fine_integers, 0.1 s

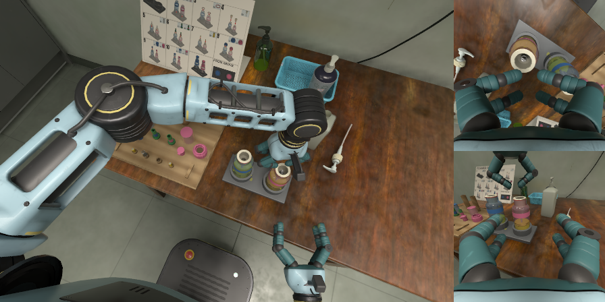R 324 -191 131, 94 33 -7, 33 -94 -1, 81, tips 18 -49 131, 19 49 131, -19 49 131, -19 -49 131. L 470 -92 161, 2 0 -100, -48 88 -1, 18, tips 19 17 109, 19 -17 109, -19 -17 109, -19 17 109. Base. Camera 211 -41 711, 39 14 -91, 36 -93 1
32363,-19056,13123,-21109,-3546,-19658,8147,1847,-4885,13095,1857,4882,13137,-1857,4884,13128,-1857,-4947,13103,47027,-9194,16147,-7788,30257,-85,1828,1863,1739,10892,1857,-1709,10904,-1857,-1704,10895,-1857,1724,10903,0,0,0

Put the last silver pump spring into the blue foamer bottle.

32368,-19015,13122,-21123,-3548,-19656,8147,1846,-4864,13127,1857,4919,13133,-1857,4932,13132,-1857,-4954,13096,46266,-3383,16254,-6651,30580,-74,1975,1863,1795,10891,1857,-1809,10905,-1857,-1758,10891,-1857,1704,10890,-5,10,1
